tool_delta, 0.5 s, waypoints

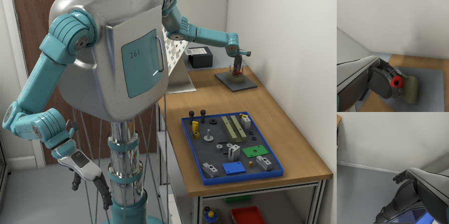R -214 795 884, 0 100 0, 84 0 -55, 96, tips 15 -12 123, 21 106 124, 4 106 125. L 336 973 2002, 1 100 0, -31 1 -95, 33, tips 15 -20 125, 24 -68 126, 7 -67 126. Base. Camera 1888, 0 52 85, 100 1 0

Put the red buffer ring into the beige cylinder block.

R500500500 L500500501500500500511t500506500i500493500m500493500
